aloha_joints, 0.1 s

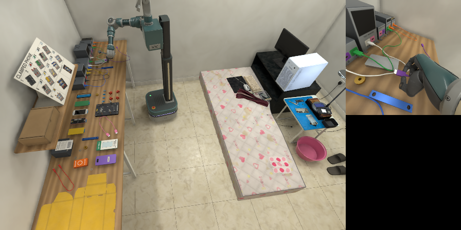R joints 86 27 -119 101 -122 102 6, 525 -172 44, 37 -13 -92, -15 -99 8, 3, tips 15 34 106, 18 58 108, 6 46 62, -10 43 56, -22 42 51. Torso joints 702. Base. Camera 262 1647 1305, -15 -58 -80, -97 26 -1
[1.497, 0.480, -2.071, 1.755, -2.135, 1.788, 0.099, 0.03, 0.015, 0.034, 0.106, 0.018, 0.058, 0.108, 0.006, 0.046, 0.062, -0.010, 0.043, 0.056, -0.022, 0.042, 0.051, 0.702, 0.000, 0.000, 0.000]

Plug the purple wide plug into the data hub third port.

[1.445, 0.492, -2.103, 1.876, -2.179, 1.821, 0.227, 0.00, 0.020, 0.055, 0.094, 0.022, 0.039, 0.096, 0.006, 0.046, 0.062, -0.010, 0.043, 0.056, -0.022, 0.042, 0.050, 0.702, 0.000, 0.000, 0.000]
